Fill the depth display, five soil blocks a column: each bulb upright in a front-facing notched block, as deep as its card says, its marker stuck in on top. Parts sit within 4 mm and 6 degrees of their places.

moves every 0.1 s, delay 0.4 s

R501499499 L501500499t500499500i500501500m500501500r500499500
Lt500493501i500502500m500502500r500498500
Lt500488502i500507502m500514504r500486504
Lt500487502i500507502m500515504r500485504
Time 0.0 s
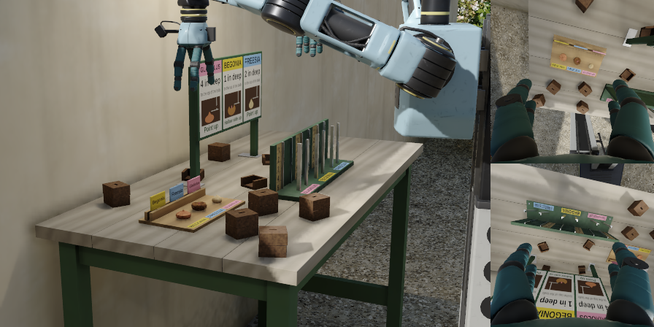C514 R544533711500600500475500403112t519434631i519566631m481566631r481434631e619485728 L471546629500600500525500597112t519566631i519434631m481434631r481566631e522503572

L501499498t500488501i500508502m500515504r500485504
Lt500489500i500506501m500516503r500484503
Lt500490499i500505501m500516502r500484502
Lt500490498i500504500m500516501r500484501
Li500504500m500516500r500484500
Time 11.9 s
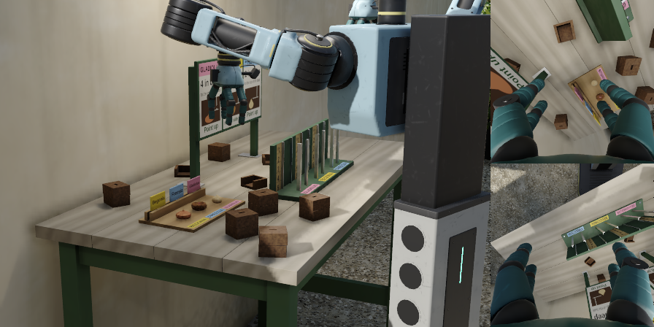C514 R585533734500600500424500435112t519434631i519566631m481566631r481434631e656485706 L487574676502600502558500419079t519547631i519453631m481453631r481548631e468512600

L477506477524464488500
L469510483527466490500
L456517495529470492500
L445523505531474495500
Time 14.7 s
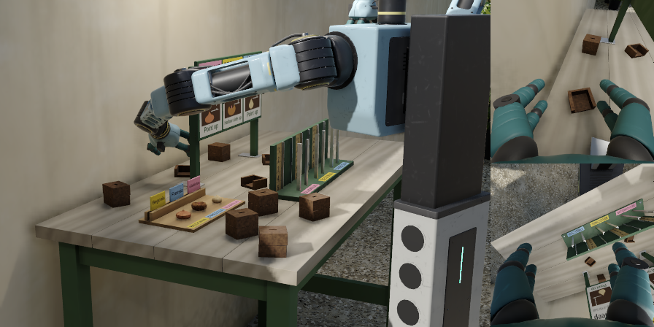C514 R585533734500600500424500435112t519434631i519566631m481566631r481434631e656485706 L449603720518553583598500478079t519547631i519453631m481453631r481548631e469549608

L501500499
hold
hold
hold
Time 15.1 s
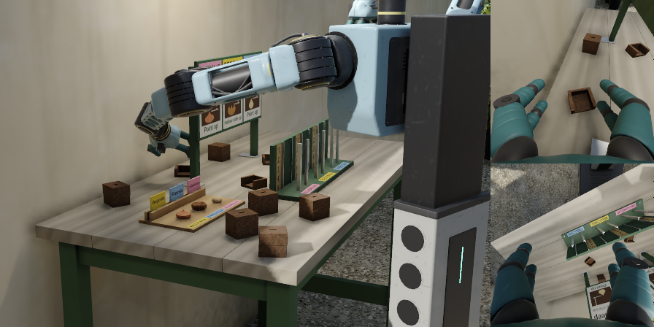C514 R585533734500600500424500435112t519434631i519566631m481566631r481434631e656485706 L450604720518553583598500479079t519547631i519453631m481453631r481548631e469550608

hold
hold
hold
L501498500
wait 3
L504502502500501500500
L507504505500502500500
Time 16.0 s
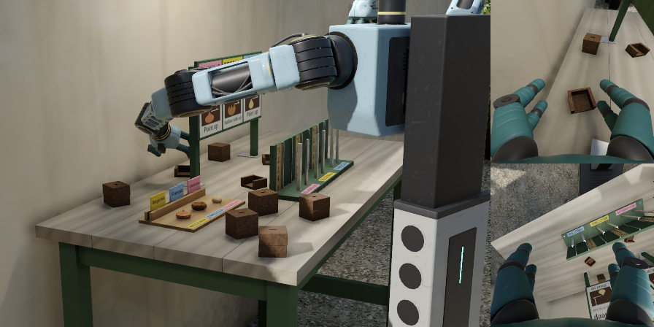C514 R585533734500600500424500435112t519434631i519566631m481566631r481434631e656485706 L450604721518553583598500479079t519547631i519453631m481453631r481548631e469550609

L511507509500504500500
L512508512500504500500
L514510513500505500500
L513512512500504500500
L509516508
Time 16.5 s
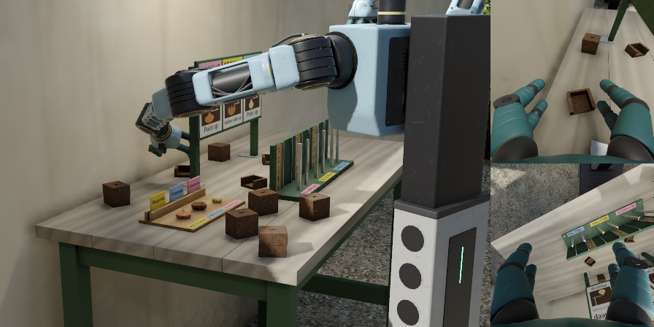C514 R585533734500600500424500435112t519434631i519566631m481566631r481434631e656485706 L451605722520553582597500477079t519547631i519453631m481453631r481548631e470551611

L505518504500501501500
L502519500
L501516499
L501512499500500500500
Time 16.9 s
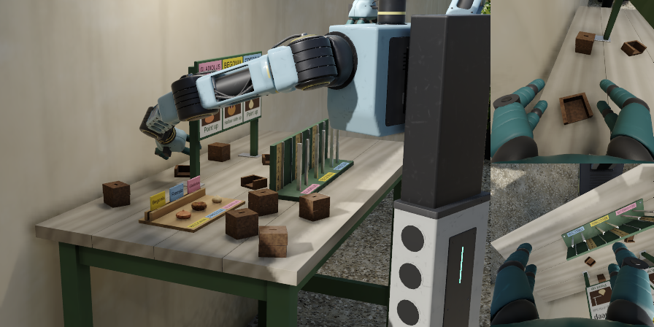C514 R585533734500600500424500435112t519434631i519566631m481566631r481434631e656485706 L455608726524553581596499472079t519547631i519453631m481453631r481548631e473553616

L501508499
hold
L501502498
hold
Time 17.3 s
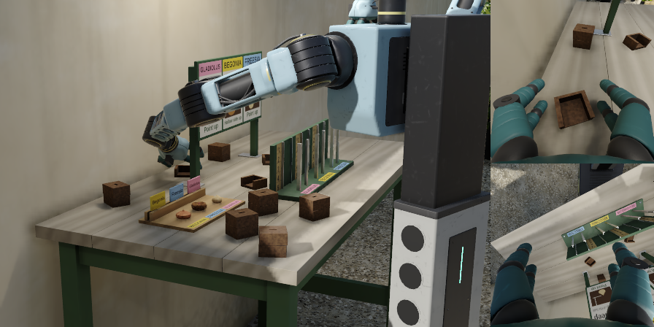C514 R585533734500600500424500435112t519434631i519566631m481566631r481434631e656485706 L456615727525553581596500471079t519547631i519453631m481453631r481548631e477558620

hold
hold
Lm500507500r500492500
Lm500515500r500485500
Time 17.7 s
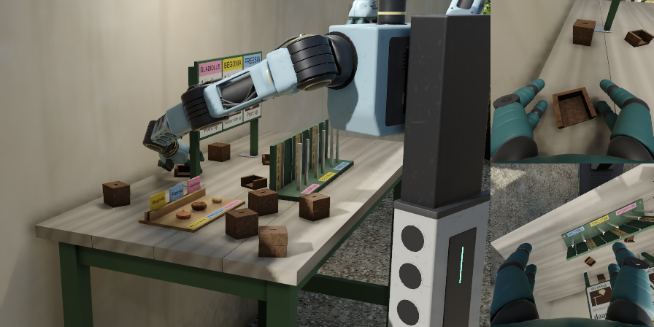C514 R585533734500600500424500435112t519434631i519566631m481566631r481434631e656485706 L456617727525553581596500471079t519547631i519453631m481453631r481548631e478559621

Lm500515500r500485500
Lr500489500
Lm500506500
Lm500509500r500491499
Lm500513499r500488498
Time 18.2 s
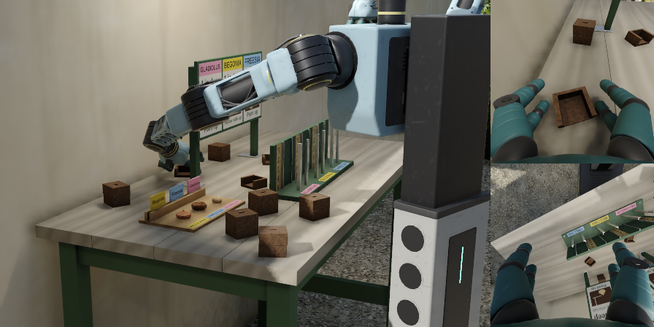C514 R585533734500600500424500435112t519434631i519566631m481566631r481434631e656485706 L456617727525553581596500471079t519547631i519453631m481458631r481542631e478559621

Lm500514498r500486498
Lm500515498r500486498
Lr500486498
hold
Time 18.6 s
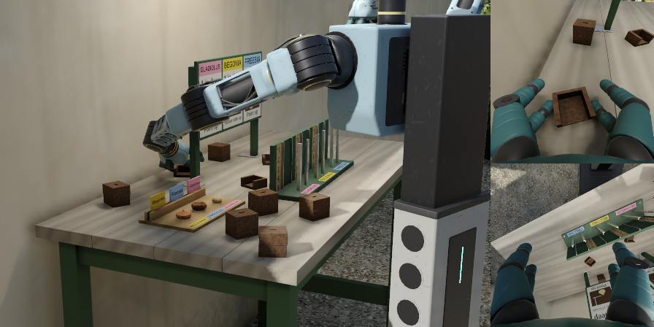C514 R585533734500600500424500435112t519434631i519566631m481566631r481434631e656485706 L456617727525553581596500471079t519547631i519453631m481465632r481535632e478559621

hold
L501493499
L501487499
L500480499e494494494
L499477498
L494476492500498500500
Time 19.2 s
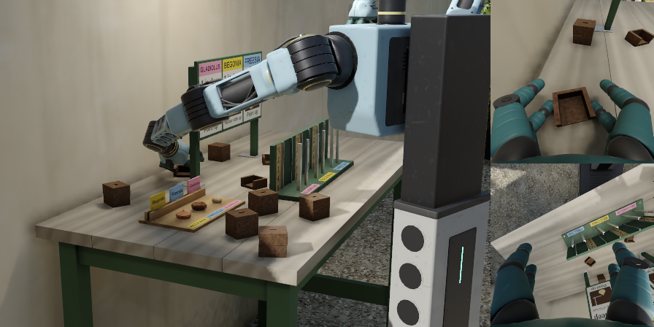C514 R585533734500600500424500435112t519434631i519566631m481566631r481434631e656485706 L456617727525553581596500471079t519547631i519453631m481466632r481535631e478559621

L488477484500496500500
L482480476501494500500
L480484470501494500500
L480489466
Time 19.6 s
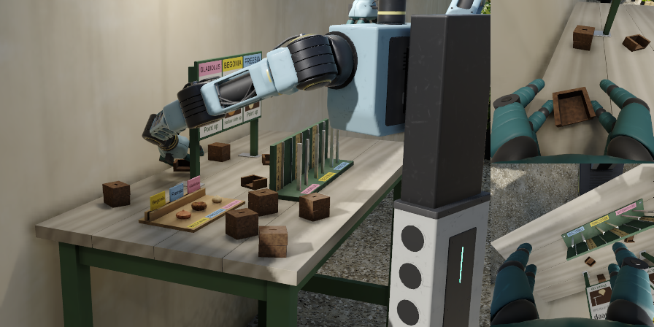C514 R585533734500600500424500435112t519434631i519566631m481566631r481434631e656485706 L456612727525553581596500471079t519547631i519453631m481466632r481535631e476557618

L482492463500497499500
L485493462
L487493461500498500500
L489493460500498500500
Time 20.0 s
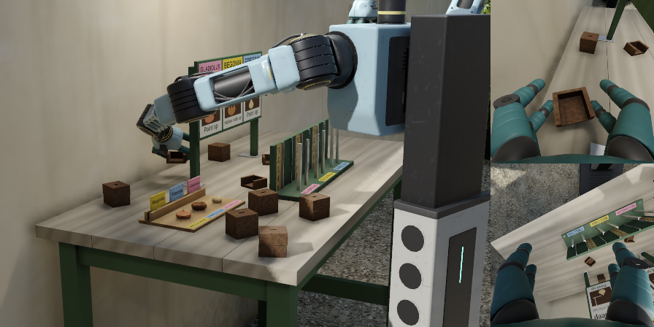C514 R585533734500600500424500435112t519434631i519566631m481566631r481434631e656485706 L450605721519553582597500477079t519547631i519453631m481466632r481535631e470553608

L490493460500497500500
L490495460500496500500
L489497459500495500500
L486499455500493500500
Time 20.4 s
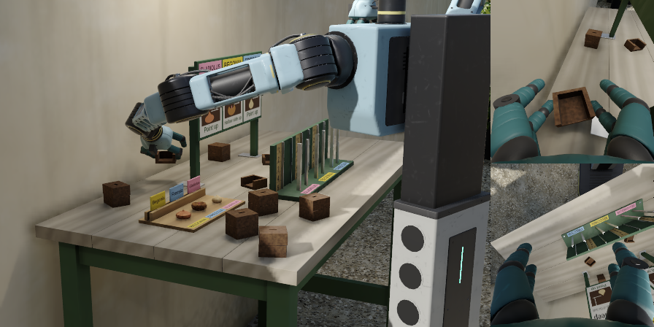C514 R585533734500600500424500435112t519434631i519566631m481566631r481434631e656485706 L444602706516553583598500481079t519547631i519453631m481466632r481535631e467550593

L482498450500490499500
L478497445500488499500
L474495441500487500500
L473494439500486500500
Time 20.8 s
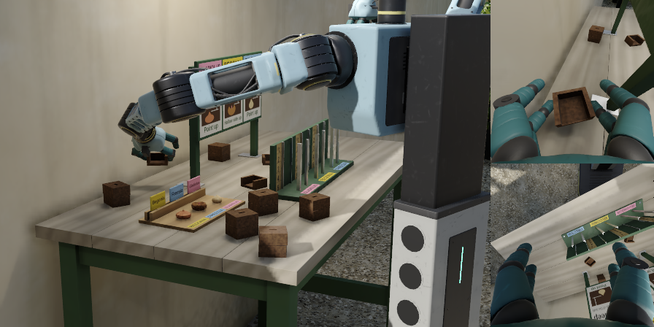C514 R585533734500600500424500435112t519434631i519566631m481566631r481434631e656485706 L440601692511553584599500487079t519547631i519453631m481466632r481535631e467547579

L473494437500485500500
L473496437500483500500
L475499438500482500500
L480503445500481500500
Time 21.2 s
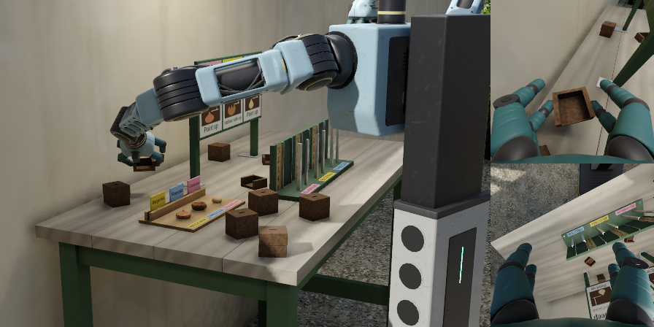C514 R584533734500600500424500435112t519434631i519566631m481566631r481434631e656485706 L432600676501553585600500499079t519547631i519453631m481466632r481535631e470544568

L485506453500481500500
Re499500500 L488509458499480500500e514491481
Re499500500 L489514454499476500500e517499479
L490521448500469500500
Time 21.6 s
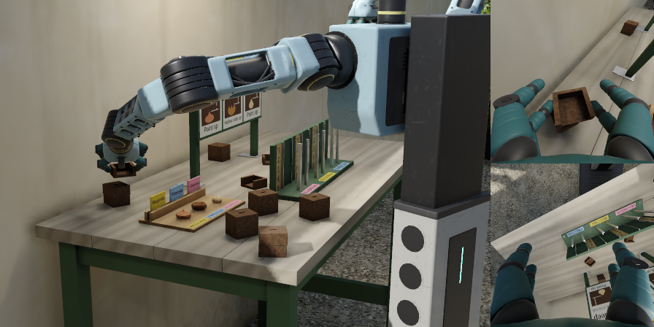C514 R584533734500600500424500435112t519434631i519566631m481566631r481434631e656485707 L422599654484553583598500519079t519547631i519453631m481466632r481535631e475537554

L493529451500470500500
L497533464500477500500
L498530480500487500500e502514500
L499526492500494500500e496510506
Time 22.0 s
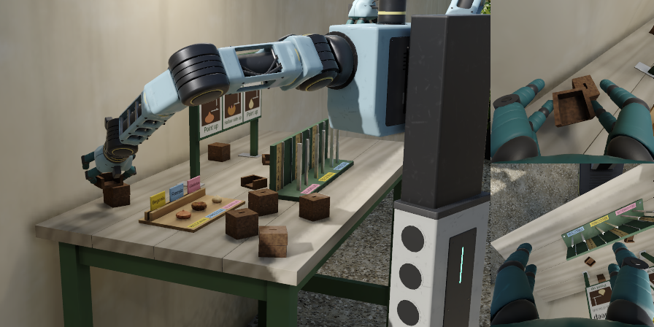C514 R584533734500600500424500435112t519434631i519566631m481566631r481434631e656485706 L415602636461554575589500546079t519547631i519453631m481466632r481535631e482533544

L500519497e492502508
L501512499e492498508
L502507498
hold
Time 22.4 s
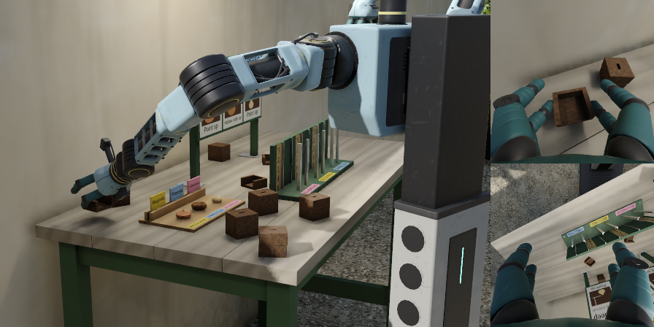C514 R585533734500600500424500435112t519434631i519566631m481566631r481434631e656485706 L413612623443553563574500568079t519547631i519453631m481466632r481535631e485539542

hold
hold
hold
L501499500
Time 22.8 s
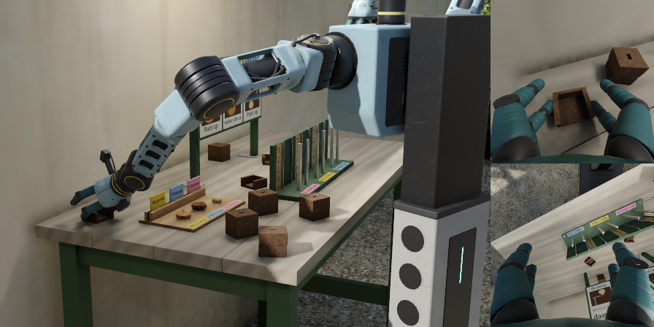C514 R584533734500600500424500435112t519434631i519566631m481566631r481434631e656485706 L413617623442553562573500568079t519547631i519453631m481466632r481535631e483538544

Lm500502500r500498500
Lm500501500r500499500
Lt500502500i500498500m500498500r500502500
Lt500504500i500496500m500497500r500503500
Lt500507500i500493500m500490500r500510500
Lt500503500i500497500m500485499r500515500
Lt500499500i500500499
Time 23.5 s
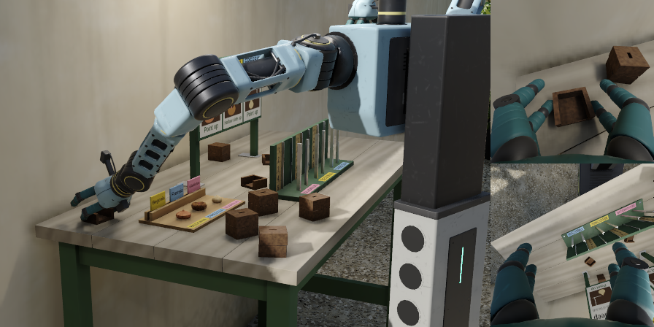C514 R584533734500600500424500435112t519434631i519566631m481566631r481434631e656485706 L413617623443553562573500568079t519547631i519453631m481464632r481536632e483538544

Lt500498500i500502500m500493499r500507499
Li500501500
hold
hold
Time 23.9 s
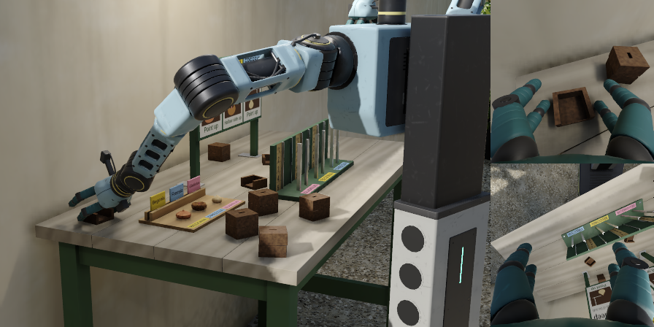C514 R584533734500600500424500435112t519434631i519566631m481566631r481434631e656485706 L413617623443553562573500568089t519552631i519448631m481454632r481546632e483538544

L503494499t500495500i500505500m500505500r500495500
L505488496r500494500
L508478493499499499500m500505500r500494500
L509471490498499498500t500495500i500505500m500505500r500496500
L508475492496499496500t500497500m500505500r500495500
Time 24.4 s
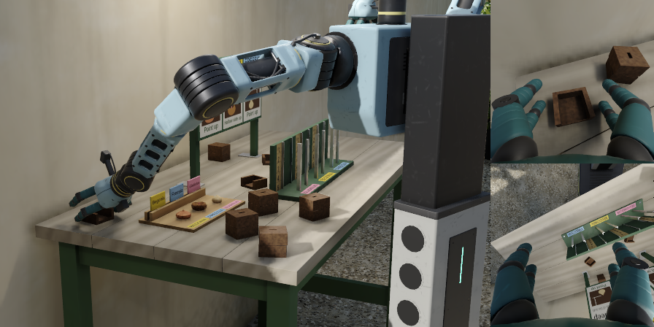C514 R584533734500600500424500435112t519434631i519566631m481566631r481434631e656485706 L413617623443553562573500568086t519551631i519449631m481450631r481550631e483538544

L505484496496499494500t500491500i500514500m500514500r500486500
L502493498495499493500t500498500i500503500m500504500r500496500
L501498500495499493500t500501500i500499500m500498500r500502500
L501499499494499493500
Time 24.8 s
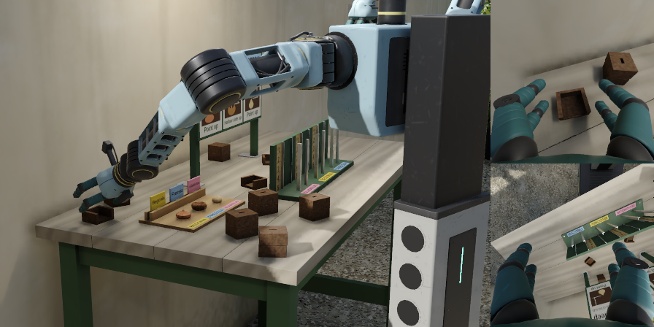C514 R585533734500600500424500435112t519434631i519566631m481566631r481434631e656485706 L416609620443556560572500569072t519544631i519456631m481456631r481544631e487532540

L502499501494499493500
L502498501494499492500
L503498501495499492500
L502498500493498490500r500501500
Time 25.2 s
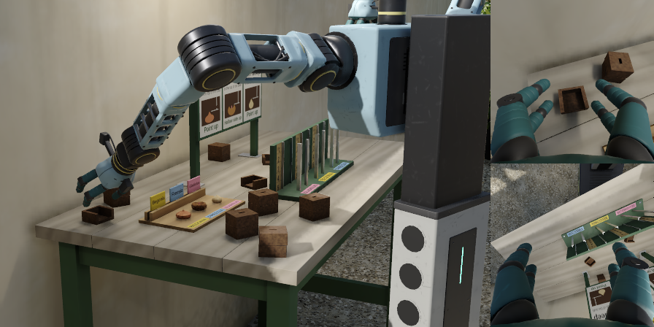C514 R584533734500600500424500435112t519434631i519566631m481566631r481434631e656485706 L416608619447563556571498570067t519542631i519459631m481460631r481539631e484525543

L501499499489497486500
L502500501485497481500
L504502504481496477500e486453608
L505502507477495473500e493472614
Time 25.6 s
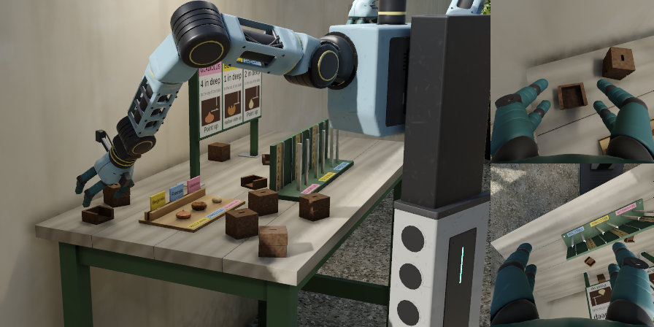C514 R584533734500600500424500435112t519434631i519566631m481566631r481434631e656485706 L416607619453573549570496572070t519543631i519457631m481458631r481542631e479513553

L505503506475494472500e496494590
L504502502475493474500e494512558
L502501497478493479500e492519531
L500500494483495486500
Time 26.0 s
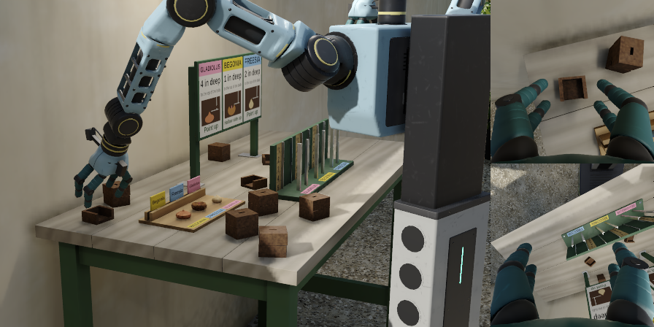C514 R584533734500600500424500435112t519434631i519566631m481566631r481434631e656485706 L417608619472591531565494576070t519543631i519457631m481457631r481543631e474496584

L499502495490497492500e494514509
L500507498e494513502
L501510499e494511497
L501510499e495509496
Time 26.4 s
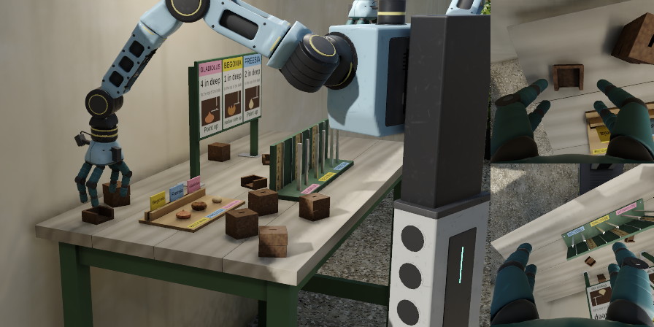C514 R585533734500600500424500435112t519434631i519566631m481566631r481434631e656485706 L418609620495600507559498581070t519543631i519457631m481457631r481543631e473499599

L500506499500500500500e496507496
L500503499e497505495
Le498504496
hold
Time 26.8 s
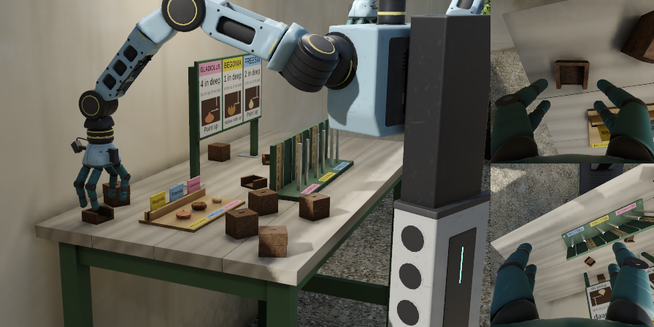C514 R585533734500600500424500435112t519434631i519566631m481566631r481434631e656485706 L418612619500600500557500582070t519543631i519457631m481457631r481543631e471504600

hold
hold
hold
L502505499
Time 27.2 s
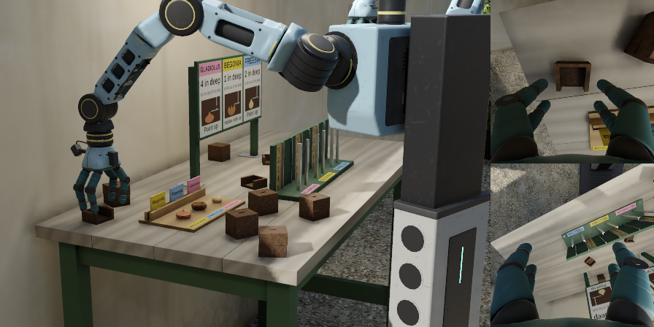C514 R584533734500600500424500435112t519434631i519566631m481566631r481434631e656485706 L418613619500600500557500582070t519543631i519457631m481457631r481543631e470505599

L502509499e497507498
L502512499e496510497
L501512500e496510496
L501511499e496510496
L500508500e497508496
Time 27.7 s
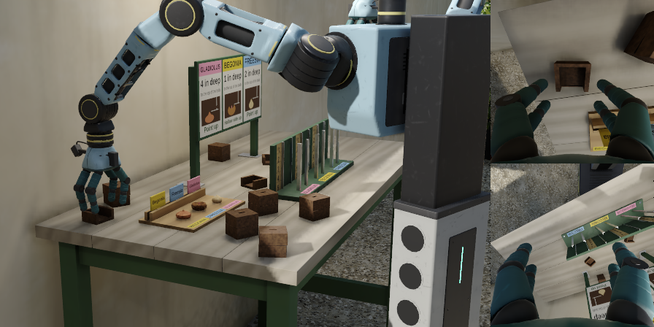C514 R585533734500600500424500435112t519434631i519566631m481566631r481434631e656485706 L418615619500600500557500582070t519543631i519457631m481457631r481543631e470506599

L500506499e497508496
Le498505496
L501502499
Le499503495
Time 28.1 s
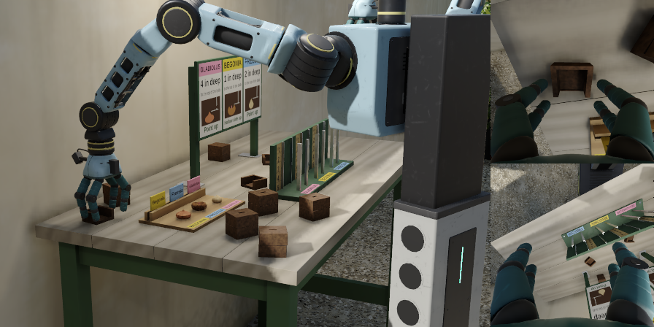C514 R584533734500600500424500435112t519434631i519566631m481566631r481434631e656485706 L418618619500600500557500582070t519543631i519457631m481457631r481543631e469509598

hold
hold
hold
hold
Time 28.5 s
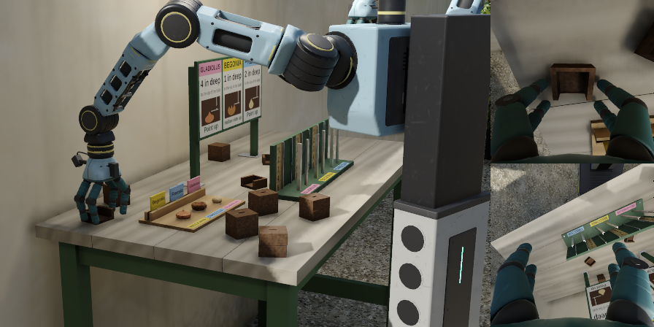C514 R584533734500600500424500435112t519434631i519566631m481566631r481434631e656485706 L418620619500600500557500582070t519543631i519457631m481457631r481543631e468511596

hold
Lt500491500i500508500
Lt500490500i500510500
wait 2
Lt500497499i500504499
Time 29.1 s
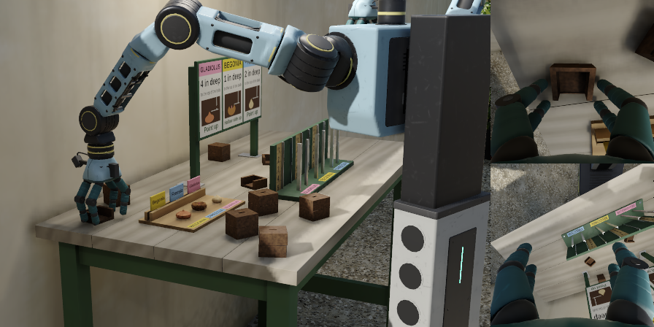C514 R584533734500600500424500435112t519434631i519566631m481566631r481434631e656485706 L418620619500600500557500582070t519543631i519457631m481457631r481543631e468511595

Lt500496499i500507499
Lt500494499i500509499
Lt500493499i500510498
Lt500493500i500512498
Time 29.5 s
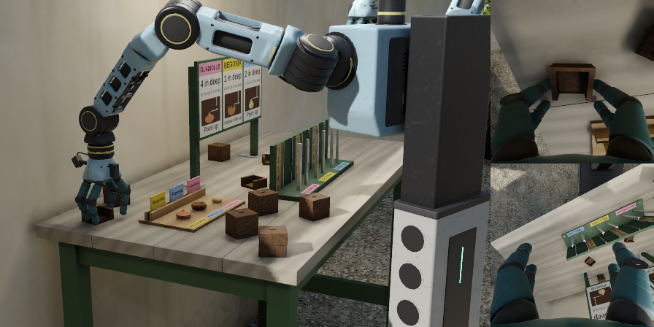C514 R584533734500600500424500435112t519434631i519566631m481566631r481434631e656485706 L418620619500600500557500582054t519535631i519465631m481457631r481543631e468511595

Lt500492500i500513498
hold
hold
L501493500e501497495
L503486499500498500500e502492490
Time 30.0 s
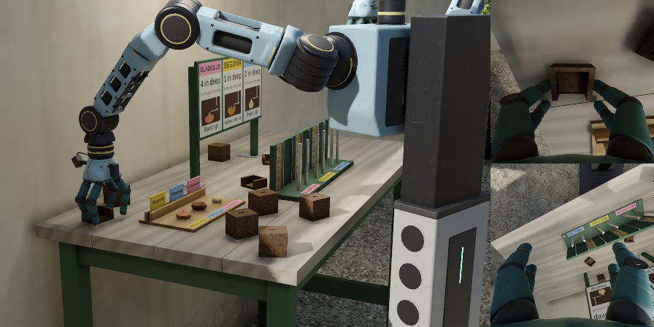C514 R584533734500600500424500435112t519434631i519566631m481566631r481434631e656485706 L418620619500600500557500582052t519533631i519466631m481457631r481543631e468511595

L510474497500493501500e506481482
L521467494500485500500e512470477
L537463491500474500500e519461472
L551464487500465500500e525457471
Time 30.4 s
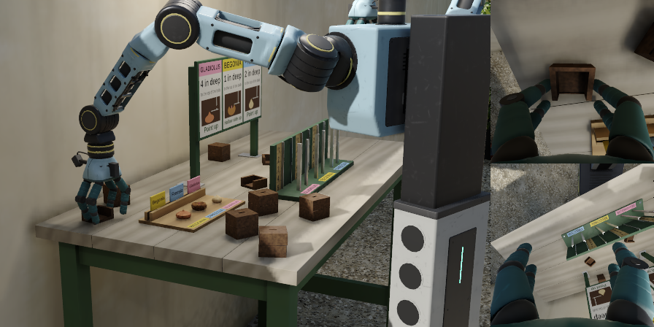C514 R584533734500600500424500435112t519434631i519566631m481566631r481434631e656485706 L418618619500600500557500582052t519533632i519466631m481457631r481543631e468510594

L558467485500459500500e530457471
L558471483500457500500e531462474
L553479483499456499500e528471477
L546489483499456499500e523480481
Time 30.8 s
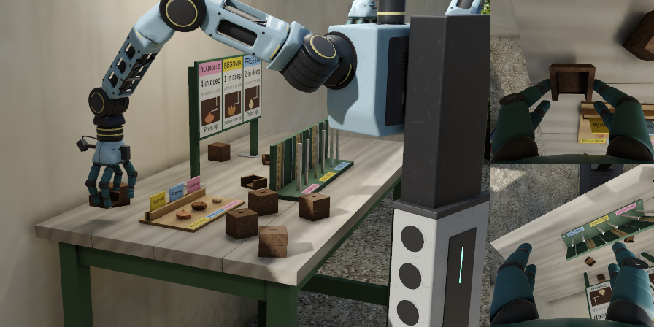C514 R584533734500600500424500435112t519434631i519566631m481566631r481434631e656485706 L429607616499600501534500594051t519533632i519466631m481457631r481543631e474497584

L538500483499455499500e514490485
L531509482500456499500e507496488
L524518481500456499500e499504491
L520525481500457499500e493510493
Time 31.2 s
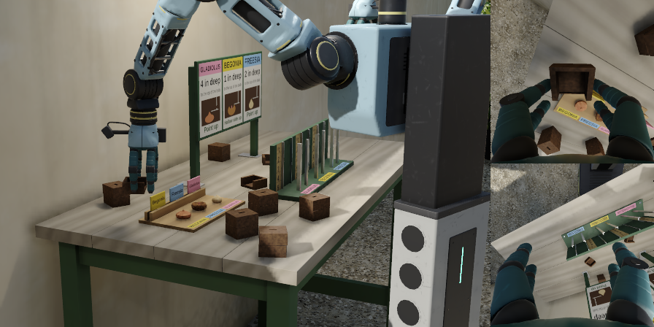C514 R585533734500600500424500435112t519434631i519566631m481566631r481434631e656485706 L445599611498600501489499599051t519533632i519466631m481457631r481543631e482487577

L515528483500460499500e489514495
L511527485500465500500e488516496
L507521489499474500500e490514497
L505515492499482500500e492511498
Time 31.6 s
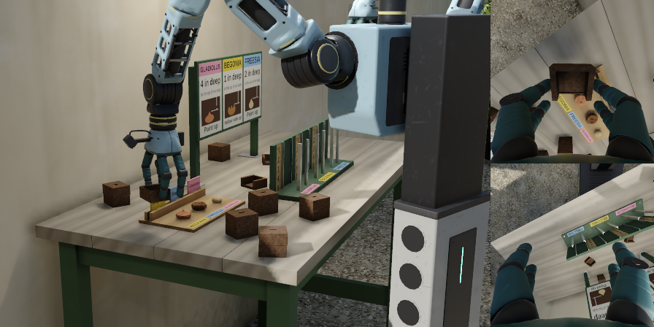C514 R585533734500600500424500435112t519434631i519566631m481566631r481434631e656485706 L456604604498600499435499576051t519533632i519466631m481457631r481543631e485486572

L503512496500490500500e493510499
L502512498e493509499
L501511499e493510500
L500508500e494507501
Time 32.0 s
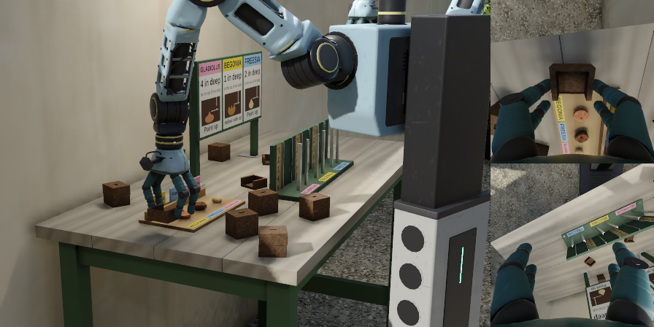C514 R584533734500600500424500435112t519434631i519566631m481566631r481434631e656485706 L459612600499600499414500550051t519533632i519466631m481457631r481543631e482489571

L500505500e496504502
Le498502502
hold
hold
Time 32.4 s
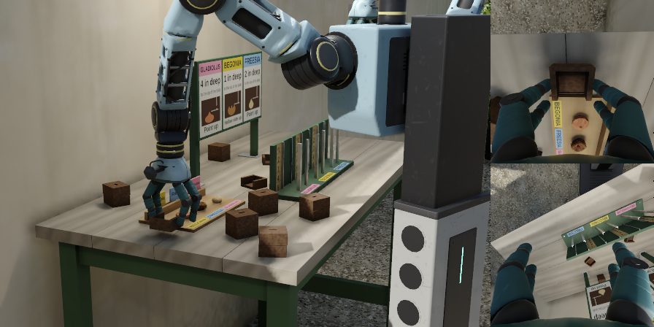C514 R585533734500600500424500435112t519434631i519566631m481566631r481434631e656485706 L459616600499600499411500545051t519533632i519466631m481457631r481543631e480493570

hold
L502500503500501501500
L503502506
L504504508
L504506507
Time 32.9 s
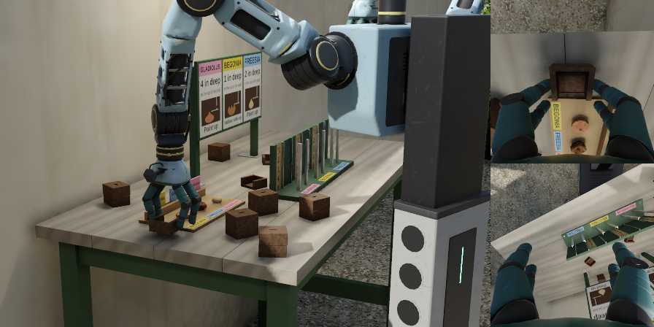C514 R585533734500600500424500435112t519434631i519566631m481566631r481434631e656485706 L459617600499600499411500545051t519533632i519466631m481457631r481543631e479494571

L504506506
L503506504
L502505503
L502504502
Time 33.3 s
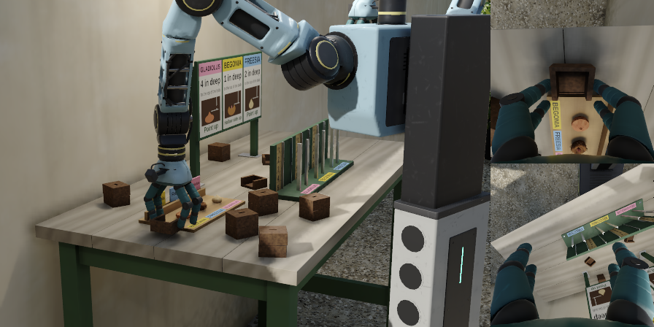C514 R585533734500600500424500435112t519434631i519566631m481566631r481434631e656485706 L460618602498600498411499546051t519533632i519466631m481457631r481543631e478494574

hold
Lt500499499i500503500
Li500504500
Lt500498498i500505500
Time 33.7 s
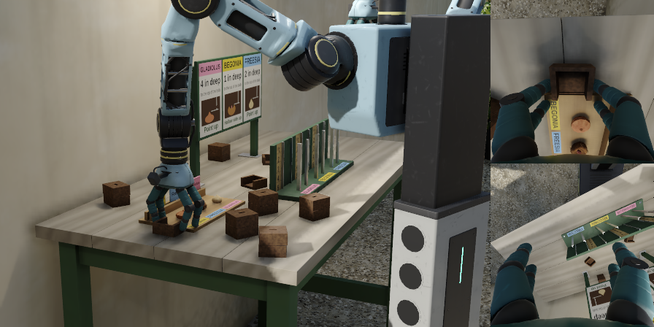C514 R585533734500600500424500435112t519434631i519566631m481566631r481434631e656485706 L460620603498600498411499546051t519533632i519466631m481457631r481543631e476495576

L501500499500501500500t500496498i500507500
Lt500494499i500509500m500501501r500501501
Lt500493500i500510500r500502501
Lt500499501i500502500m500501500r500500501
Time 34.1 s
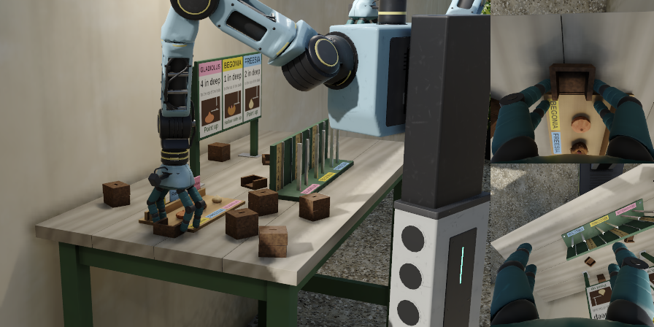C514 R585533734500600500424500435112t519434631i519566631m481566631r481434631e656485706 L461620604498600499411499546053t519534631i519465631m481457631r481542631e476496576

Li500501500m500500499r500500499
L500500500t500501499i500499499m500498499r500501499
L500499500t500503499i500497500m500496500r500503500
L500497499t500505499i500495500m500494500r500505500
